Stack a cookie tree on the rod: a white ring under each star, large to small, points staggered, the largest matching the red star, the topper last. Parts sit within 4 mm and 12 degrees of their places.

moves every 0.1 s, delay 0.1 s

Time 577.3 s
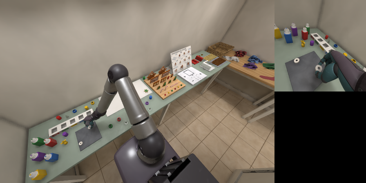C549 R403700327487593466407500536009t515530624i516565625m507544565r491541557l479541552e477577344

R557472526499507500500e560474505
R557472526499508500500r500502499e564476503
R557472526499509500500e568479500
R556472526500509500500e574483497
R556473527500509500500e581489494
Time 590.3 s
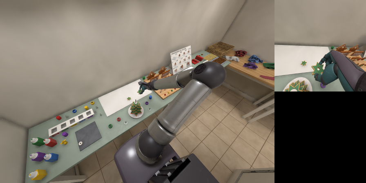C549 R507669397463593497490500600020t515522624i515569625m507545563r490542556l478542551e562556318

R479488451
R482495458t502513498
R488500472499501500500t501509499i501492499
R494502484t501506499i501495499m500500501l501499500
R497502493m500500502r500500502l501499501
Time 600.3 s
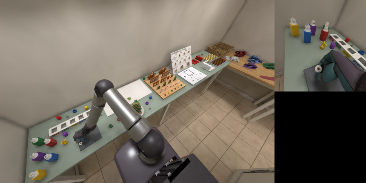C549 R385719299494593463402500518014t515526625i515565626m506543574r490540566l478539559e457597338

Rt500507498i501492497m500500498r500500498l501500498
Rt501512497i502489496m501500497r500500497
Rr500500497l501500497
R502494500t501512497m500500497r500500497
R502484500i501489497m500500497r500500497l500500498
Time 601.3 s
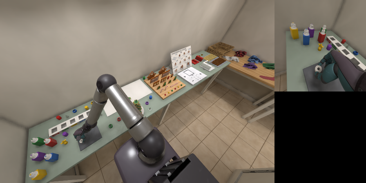C549 R390709303493593463402500519012t515527624i515563625m507544567r490540559l479540554e462589339

R552471532500507500500
R554471533500508500500m500501498r499501499l500501498
R554471534500508500500e557470512
R555471534500509500500
R555472534500509500500m500500499r500501499
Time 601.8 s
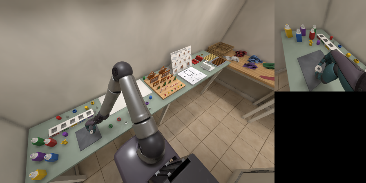C549 R411697317489593465405500530012t515527624i515563625m507545564r490541557l478541551e482575345

R555472534500510500500
R555472534500510500500
R554472533500510500500
R554473533499511500500
R554473533499511500500
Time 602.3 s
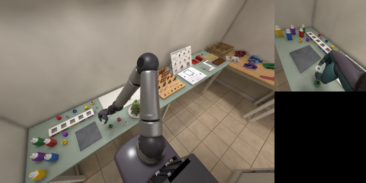C549 R434685332483593467410499544012t515527624i515563625m507545563r490542556l478541551e512565346

R555473534500511500500
R555472535500511500500
R555472534500511500500
R555473535500510500500
R555474535500510500500
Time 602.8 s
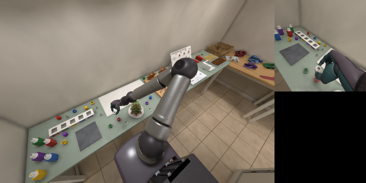C549 R456673347478593470419500559012t515527624i515563625m507545563r490542556l478541551e551565337

R556476535500510500500
R556478535500509500500
R556481535500508500500e549530459
R557485536500508500500e540530463
R553491534500507500500e531528470
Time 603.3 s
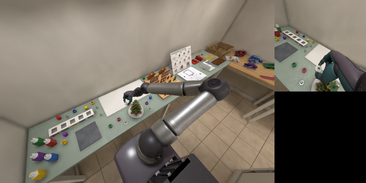C549 R478664361474593473427499568012t515527624i515563625m507545563r490542556l478541551e580577319

R547497529500505500500e523525478
R534501521e515519487
R521502513500502499500e508511494
R510502506e503505498
R504501502e501501499
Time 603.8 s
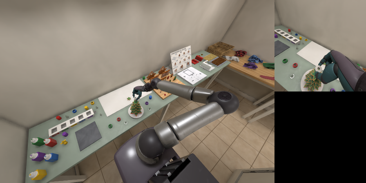C549 R496663373472593475432499573012t515527624i515563625m507545563r490542556l478541551e590587310

hold
hold
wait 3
R498500499
R497500499
hold
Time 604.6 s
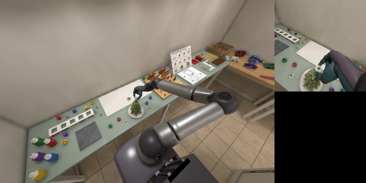C549 R497663374473593475432500574012t515527624i515563625m507545563r490542556l478541551e590587309

hold
hold
R499506499
R499511499
R499515499
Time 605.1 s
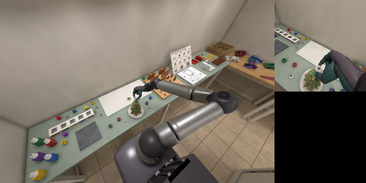C549 R496664374473593475432500574012t515527624i515563625m507545563r490542556l478541551e590587310

R500516499
R500516499
R500517499
R499518499
R499518499
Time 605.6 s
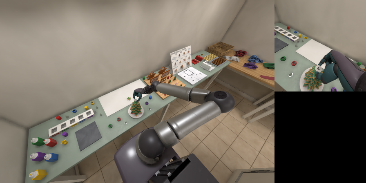C549 R496671374473593475432500574012t515527624i515563625m507545563r490542556l478541551e590590312

R499513499
R500507499
hold
hold
hold
Rt501505499i501494498
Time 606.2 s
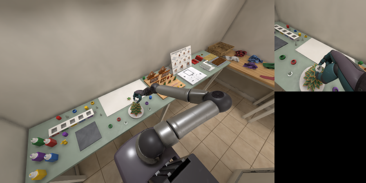C549 R496676374473593475432500574012t515528624i515563625m507545563r490542556l478541551e590592314

Rt500499500i500499500
Rt500498500i500502500
Rt500496500i500504500
Rt500492500i500510500m500500502r500499502l500499501
Rm500499506l501497503
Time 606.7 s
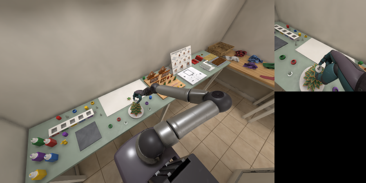C549 R496676374473593475432500574017t514524624i515567626m507545563r490542556l478541551e590592314

Rt500497501r500499506l501498505
Ri500501500m499500506r500499504
R500495500t501501500m499500506
R503486502r500500502l500500502
R507477509r500500502
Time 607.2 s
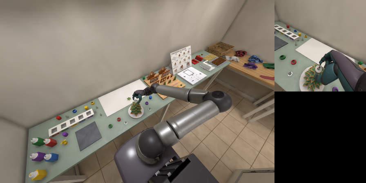C549 R496675374473593475432500574025t515519624i515574626m506543572r490540562l479539556e590592314

R511473519500499500500r500500502l500500502
R509479532500498500500m500500501r500500502
R501491545500497501500r500500502l500500502e493519527
R490507552500497501500r500500502e486528542
R481522552500496500500e479533550
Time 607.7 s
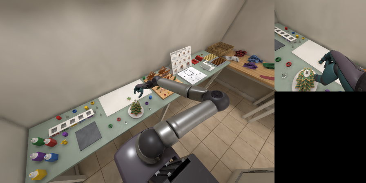C549 R499667387473593475431500572024t515520624i515574626m506543574r490540565l478539559e590593316

R475535546500496499500e474534551
R472545539500496499500e472536547
R471551531500496500500e472538541
R471554525501496500500e472542536
R472556520501496500500e472542531
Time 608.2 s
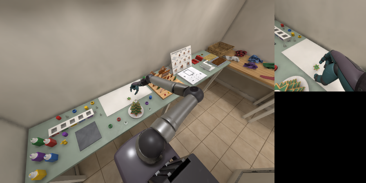C549 R488684405475593472426500567024t515520624i515574626m506543574r490540566l478539559e579608337

R472557517501497500500e470543528
R474555514501498500500e471541523
R478548510501498500500e474536518
R485536506e481527511
R491522503e489517505
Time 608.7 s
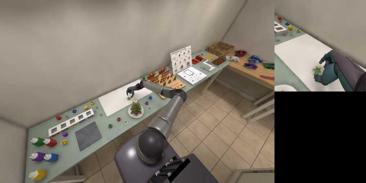C549 R478707411476593471423500564024t515520624i515574626m506543574r490540566l478539559e567626348

R496510501e494509503
R498504500
hold
hold
hold
hold
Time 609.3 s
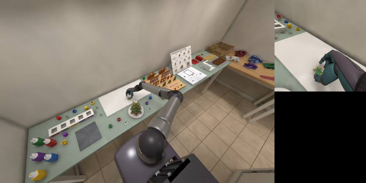C549 R476712412476593471423500564024t515520624i515574626m506543574r490540566l478539559e564631349

hold
hold
R501498499
hold
hold
R500499498
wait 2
R500508500
R500515502
R500519502500501499500
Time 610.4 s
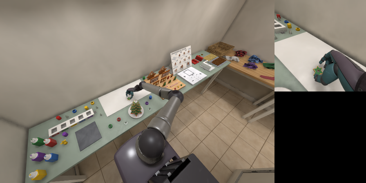C549 R476712412476593471423500564024t515520624i515574626m506543574r490540566l478539559e564631349

R500516501
R500512500
R500508499
hold
hold
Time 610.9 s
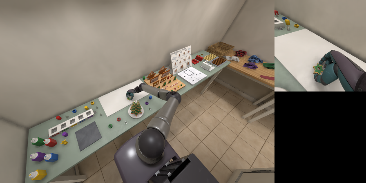C549 R476719413476593472424500564024t515520624i515574626m506543574r490540566l478539559e562635350

hold
Rt500505500i500494499
hold
Ri500494500
Rt500504500i500496500
Ri500496500
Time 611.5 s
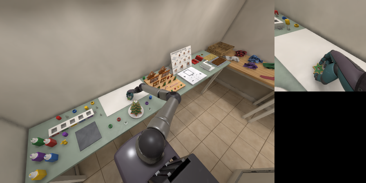C549 R476719413477593472424500564019t516523624i515569625m506543574r490540566l478539559e562635350

Rt499500500i500499500
Rt499505499i500495499m500500499r500500499l501500499
Rt500509498i501490498m500500497r500500497l501500497
Rt500511497i501488497
Rm500500497r500500497l501500497
R500495499t500512497i501489497m500500497r500500497l501501497
R500485498m500500497r500500497
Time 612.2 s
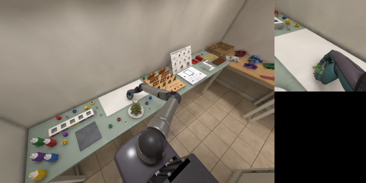C549 R476719413477593472424500564016t515525624i515567625m506543571r490540563l479539556e562635350

R501471496500501500500t500508499i501492499m500500497r500500497l500500498
R503457492500503501500t501505499i501495499m500500497r500501497l500501498e515470495
R506447487500504501500m500501498r500501498e521461489
R509442481500505500500r499502499l500501500
R511440477500506500500r499501500
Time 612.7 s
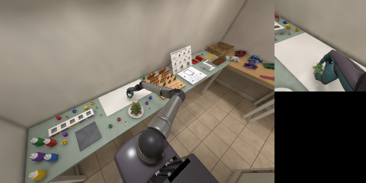C549 R477707411475593472425500566016t515524624i515567625m506544566r490541558l479540553e567626348

R513443474500507500500m500500501e523446477
R514443471500508500500t500507499i501493499e522447472
R515445468500508500500t500508499i501492498m500500499r500501499l500500499e520446467
R517447464499508500500t500510499i501491498m500501498r500501498e519446462
R519451460499508500500t501511498i501490497m500501497l500501498
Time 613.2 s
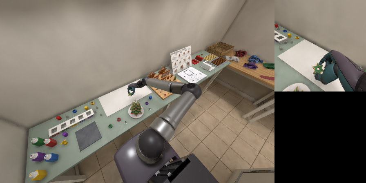C549 R483682401473593476433500574016t515524624i515567625m506544566r490542558l478541553e576602338

R520456456499508500500t501512497i501489497
R522463452500507500500r500501499
R522474452500506500500
R521487456500504500500
R516496466
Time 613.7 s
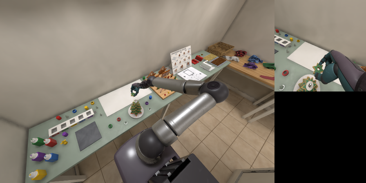C549 R492664383470593479442500581016t515525624i515567625m506545563r490543556l478542551e583580317

R510500478499501501500
R505501489t501508498i501493498
R502501495t501505499i501496499m500500501l501500501
Rm500499502r500499501l501499502
Rt500505499r500499502
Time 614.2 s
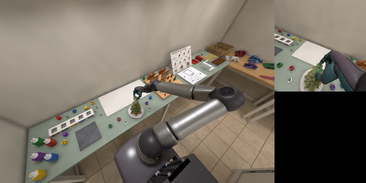C549 R496663374469593479444500583016t515525624i515567625m506545563r490543556l478542551e587578308

Rm500500502r500499502
hold
hold
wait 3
R499501500
hold
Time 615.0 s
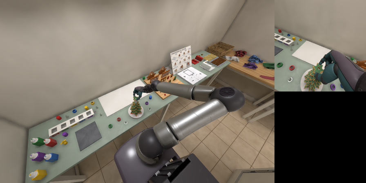C549 R496663374469593479444500583017t515525624i515568625m506545566r490542559l479541553e587578307

hold
R500499499
hold
hold
R500505499e501503502
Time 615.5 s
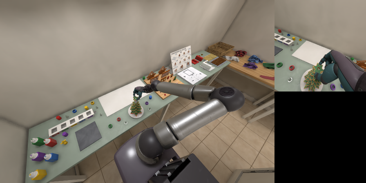C549 R496663374469593479444500583017t515525624i515568625m506545566r490542559l479541553e587578308

R500510499e502506504
R500513499e501507506
R500513499e501506506
R500513499e500505506
R500513499e500504506
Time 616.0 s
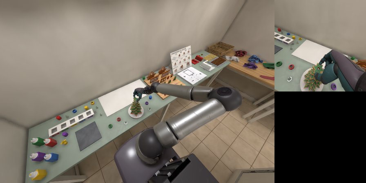C549 R497668374469593479444500583017t515525624i515568625m506545566r490542559l479541553e587580309

R500513499e499504506
R499511499e499504506
R499508499e499503505
R499505499e499501503
R500502499e500500501
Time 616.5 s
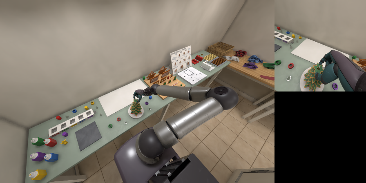C549 R496673374469593479444500583017t515525624i515568625m506545566r490542559l479541553e587582312

hold
hold
hold
Rt501503499i500496499l500500501
Rt500501500i500499500l500500501
Rt500499500i500501500l500500499
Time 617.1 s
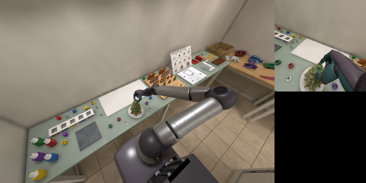C549 R497673374469593479444500583017t515525624i515568625m506545566r490542559l479541553e587582312

Rt500497500i500503500l500500499
Rt500495500i500505500
Rt500494500i500507500m500500502r500499503l501499502
Ri500505500m500499505r500498503l501499504
Rm500499506r500498504
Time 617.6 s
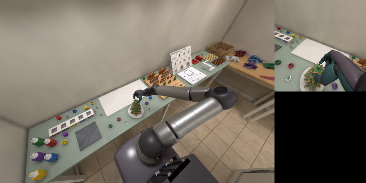C549 R497673374469593479444500583026t515519624i515575625m506544567r490541560l479540554e587582312

R500498500m500499505r500499503l500500503
R501489501m500500503
R502477501m500500502r500500502l500500502
R494466497501499499500r500500502
R482461492501498498500
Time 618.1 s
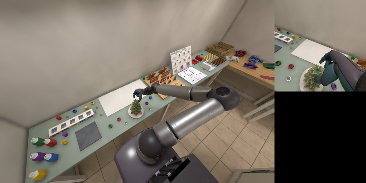C549 R497669374469593479444500583028t515517624i515576625m506543574r490540565l479540558e587581310

R464466483501497498500l500499501e475463501
R449475476501497498500e462455509
R440485471502497497500e448449516
R436492468503496497500e434445518
R436498467503496497500
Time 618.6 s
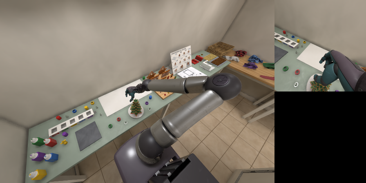C549 R479657366473594480441500580028t515517624i515576625m506543574r490540566l478539560e575565311

R437502467502496497500
R443503470502496497500
R449504473503496497500
R454504475503496498500
R457505476503496498500
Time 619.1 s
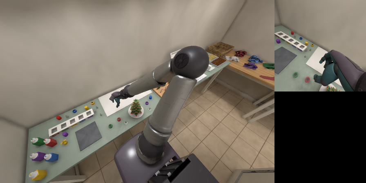C549 R457658354479596482436501577028t515517624i515576625m506543574r490540566l478539560e540544315

R459506476502496498500
R461507477502496498500e440492488
R462510477503497498500e444497490
R462512478503497498500e446501491
R462515478503496497500e447504492
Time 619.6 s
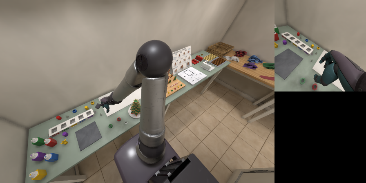C549 R438662344483597484432500573028t515517624i515576625m506543574r490540566l478539560e511538311

R456518476503495497500e443508491
R450521473504495497500e438512488
R445523470504495497500
R442523468504495496500
R441523468504495497500
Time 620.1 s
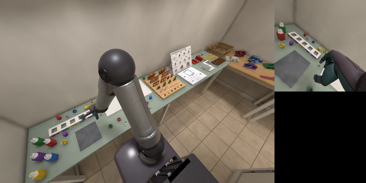C549 R420670335488599487427500569028t515517624i515576625m506543574r490540566l478539560e487542307

R441522467504494497500
R441522468504494497500
R441522468504495497500
R441523468504495497500
R441523468504495498500
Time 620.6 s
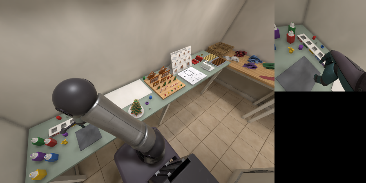C549 R392681321495600493422501562028t515517624i515576625m506543574r490540566l478539560e461553290

R441523469504495498500
R441523470504496498500
R442523470504496499500
R443522470503497499500
R449521473502497499500
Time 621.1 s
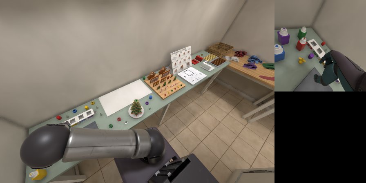C549 R366691308499600498418500557028t515517624i515576625m506543574r490540566l478539560e444572266

R457518477502498499500
R472513484
R485507491
R495503497
hold
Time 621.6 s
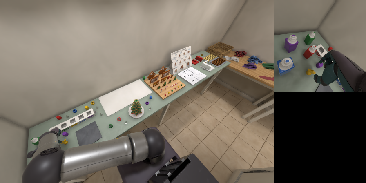C549 R352698301501600500417501555028t515517624i515576625m506543574r490540566l478539560e438591255

R500500500
hold
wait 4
R502498500
R503498500
R503498500
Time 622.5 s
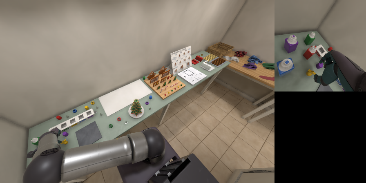C549 R351698301500600500417500555028t515517624i515576625m506543574r490540566l478539560e437592254

hold
hold
R503507500t500503500i500497500
R504515500500499500500t500505500i500494500
R505525500t500505500m500500499r500501499l501500499
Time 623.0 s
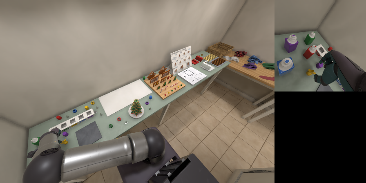C549 R352699301500600500417500555025t515519624i515575625m506543574r490540566l478539560e437591255

R504529500i500496500m500500501r500501500l501500500
R503529499500500501500t500503500i500495500m500500501
R502525499t500503500i500495500m500500501r500500501
R502518499t500503500i500496500
R502511500t500504500
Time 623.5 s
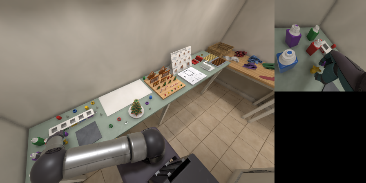C549 R353711301500600500416500555016t515524624i515567625m506543575r490540566l479539560e435598256

R501505500t500499500
Rt500504499i501494499m500500499r500500499l500500499
Rt500502500i500499500m500501500r499500500l500501500
Rt500503499i500497499m500500499r500500499
Rt499500501i499502501m500500501r500500501
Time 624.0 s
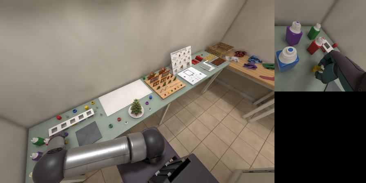C549 R352713301500600500416500555010t516528624i516563625m506544574r490540566l479539559e434601257

Rt500502500i500498500m500500499r501500500
Rt500506499i501494498m500500497r500500498l500500498
Rt500500501i500501500m500501500r499500500l500499500
Rt500503501i500498501m500500501r500500501
R501499499t500502501m500500502
Rt500506500i500495500
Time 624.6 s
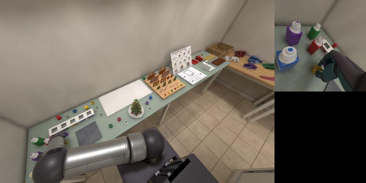C549 R352713301500600500416500555006t515531625i516562626m506544574r490540566l479539559e434601257

Rt500506500i501494500
R501499499t500506500i501494500
Rt500506500i501494500
Rt500504498i500495498
Rt501509496i501491496m500500498r500500498l500501498
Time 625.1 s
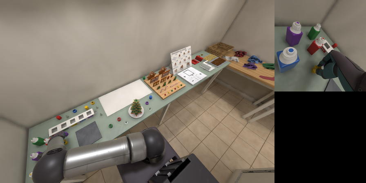C549 R352713300500600500416500555000t515537626i516556627m506544574r490540566l479539560e434601256

Rt501512495i502488495m500500497r500500497l501500497
Ri502489496m500500497l501500497
Rt501512496m500500497r500500497l501501497
Rm500500497r500500497l501500497
R502493500m500500497l500500498
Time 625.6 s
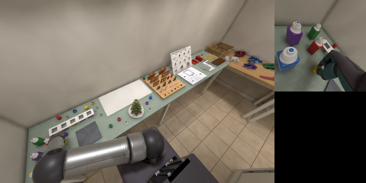C549 R352713300500600500416500555000t515538624i516555626m507544570r491540562l479540556e434601256

R502483500m500500497r499500497l500500498
R502471500
R501463500i502488495m500500497r500501497l500501498
R508464503
R520470509500501500500m500500497r500501498
